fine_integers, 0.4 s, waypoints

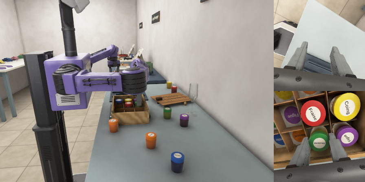R 403 -36 57, -1 0 -100, 5 100 0, 43. L 279 500 108, 1 0 -100, 96 27 1, 51. Base. Camera 257 -1004 434, 13 94 -30, 99 -14 -1
40284,-3553,5676,-784,-31338,13,4265,27923,49983,10784,18910,25001,19,5147,0,0,0

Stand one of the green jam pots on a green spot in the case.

40300,-3536,5423,-785,-31341,5,5765,27921,49986,10790,18908,25005,26,5147,-9,0,-6
